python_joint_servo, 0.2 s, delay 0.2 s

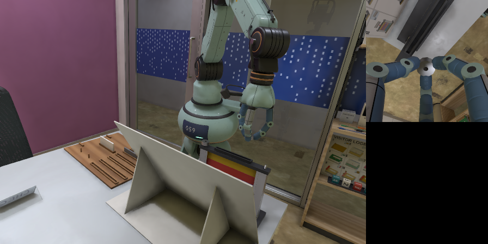R joints -41 26 94 -6 55 -134, 381 339 253, 0 -1 -100, -100 2 0, 18, tips 0 -19 146, 15 8 146, -13 6 145. Torso joints 282. Base. Camera 994 461 491, -82 -47 -34, -52 85 7
arm.servo_j([-0.723, 0.452, 1.648, -0.110, 0.955, -2.334])
arm.gripper.move(0.018)
arm.move_thumb(0.000, -0.019, 0.146)
arm.move_index(0.015, 0.008, 0.146)
arm.move_middle(-0.013, 0.006, 0.145)
torso.move(0.282)
base.move(0.000, 0.000, 0.000)

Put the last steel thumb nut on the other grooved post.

arm.servo_j([-0.790, 0.575, 1.457, -0.109, 1.024, -2.575])
arm.gripper.move(0.003)
arm.move_thumb(0.000, 0.002, 0.135)
arm.move_index(-0.001, -0.008, 0.134)
arm.move_middle(0.001, -0.008, 0.135)
